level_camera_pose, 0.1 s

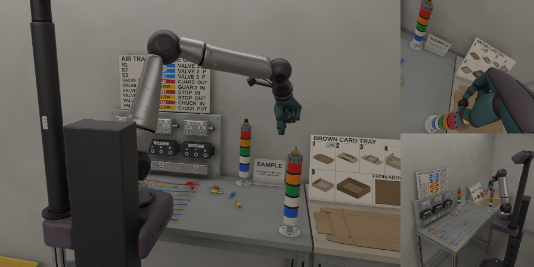R 286 264 1158, 0 100 0, 54 0 84, 6, tips 15 32 124, 16 61 126, 7 44 67, -10 42 59, -22 41 54. Base. Camera 641, 0 24 97, 100 -1 0
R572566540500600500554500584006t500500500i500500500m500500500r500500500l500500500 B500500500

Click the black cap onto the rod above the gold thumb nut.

R582570533500600500556500583000t501505499i500494498r500500499
